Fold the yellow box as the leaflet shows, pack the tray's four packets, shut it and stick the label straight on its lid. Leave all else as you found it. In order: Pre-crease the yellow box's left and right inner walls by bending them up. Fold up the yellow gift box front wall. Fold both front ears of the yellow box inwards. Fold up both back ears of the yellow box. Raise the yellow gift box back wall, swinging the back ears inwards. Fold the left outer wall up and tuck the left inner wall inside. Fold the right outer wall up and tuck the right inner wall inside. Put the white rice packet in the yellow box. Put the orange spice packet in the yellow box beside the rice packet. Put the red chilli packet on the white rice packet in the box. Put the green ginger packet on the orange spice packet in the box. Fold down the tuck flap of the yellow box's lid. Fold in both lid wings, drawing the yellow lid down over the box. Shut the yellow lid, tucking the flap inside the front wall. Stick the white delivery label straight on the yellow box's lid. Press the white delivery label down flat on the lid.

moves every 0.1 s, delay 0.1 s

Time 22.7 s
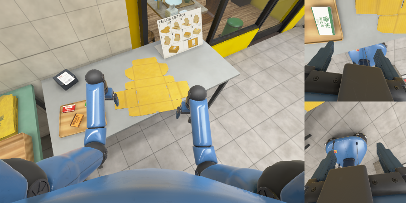C558 R546686339500600500600500499094e550648262 L434679356500600500600500499094e440644279

hold
B501499501
B505497502
B510493505
B515490507
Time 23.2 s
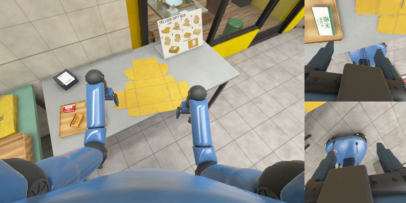C558 R546686339500600500600500499094e550649262 L435679356500600500600500499094e440644280

B519487510
B523484512
B527481513
B530480515
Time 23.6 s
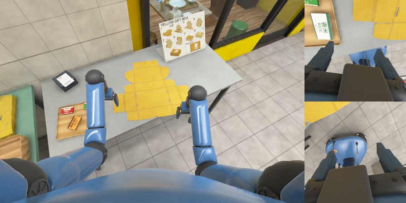C558 R546686339500600500600500499094e549649260 L434679356500600500600500499094e439644278

B532478516
B534477517
B535476518
B536476518
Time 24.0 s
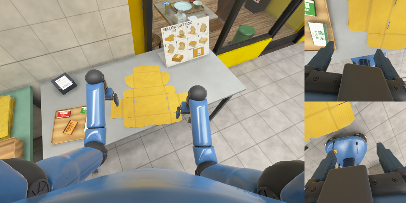C558 R545686339500600500600500499094e550648262 L434679356500600500600500499094e440644279

L500500500 B536476518
B535477518
B534477517
B532478516
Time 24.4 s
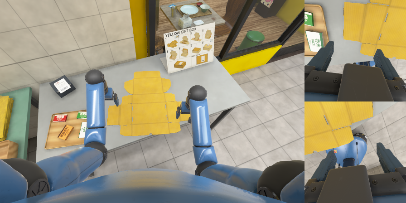C558 R545686338500600500600500499094e548648259 L434679356500600500600500499094e439644278

B529480515
B525483513
B522485511
B518488509
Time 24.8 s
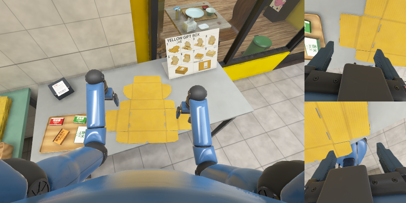C558 R545686338500600500600500499094e548648260 L434679355500600500600500499094e439644278

B513491507
B509494505
hold
hold
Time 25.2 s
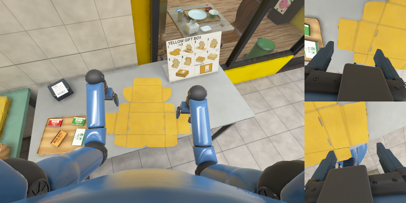C558 R545686338500600500600500499094e549648261 L434679355500600500600500499094e440644279

hold
hold
hold
hold
